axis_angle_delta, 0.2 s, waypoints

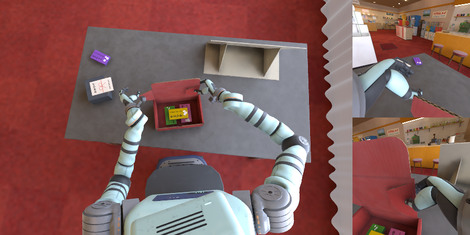R 510 -91 948, 4 76 -64, 100 -8 -2, 0, tips 12 34 103, 17 45 104, 7 47 104. L 525 207 948, 69 -29 -66, -38 -92 1, 44, tips 12 -13 104, 18 -69 105, 3 -70 105. Base. Camera 180 10 1886, 21 0 -98, -8 -100 -2

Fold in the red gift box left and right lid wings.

right position: 0.0 0.2 -0.4; rotation: 0.00 0.00 -1.00 3.5; thumb: 0.3 3.1 -1.8; index: -0.1 -2.1 -1.2; middle: -0.3 -1.2 -0.7
left position: -2.6 -1.2 0.1; rotation: 0.03 0.00 1.00 5.8; gripper: 4.9; thumb: 0.0 0.5 0.0; index: 0.0 0.0 0.0; middle: 0.0 0.1 0.0
base: 0.0 0.0 0.0
